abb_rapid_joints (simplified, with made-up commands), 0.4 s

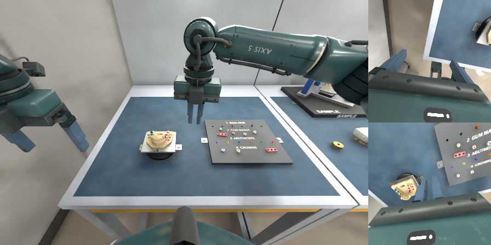R joints 105 20 -88 93 -75 96 -98, 436 -30 97, -1 2 -100, -14 -99 -2, 13. L joints -8 125 26 128 -53 81 -134, 311 277 124, 0 0 -100, 0 -100 0, 110. Torso joints 275. Base. Head 0 40. Camera 114 0 352, 77 0 -64, 0 -100 0
T_ROB_R: MoveAbsJ [104.6,19.9,-87.5,93.1,-75.0,95.6,-97.8], v10, fine, tool0;
T_ROB_R: g_MoveTo 13.0;
T_ROB_L: MoveAbsJ [-7.5,124.6,26.0,128.5,-53.2,80.6,-134.2], v10, fine, tool0;
T_ROB_L: g_MoveTo 110.0;
Set_torso [274.6];
Set_base [0.0,0.0,0.0];
Set_head [0.1,39.9];

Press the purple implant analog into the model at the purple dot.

T_ROB_R: MoveAbsJ [102.8,33.6,-88.9,95.1,-77.8,96.7,-109.8], v300, fine, tool0;
T_ROB_L: MoveAbsJ [-7.5,124.7,26.0,128.5,-53.2,80.6,-134.2], v10, fine, tool0;
Set_base [-0.1,0.0,0.0];
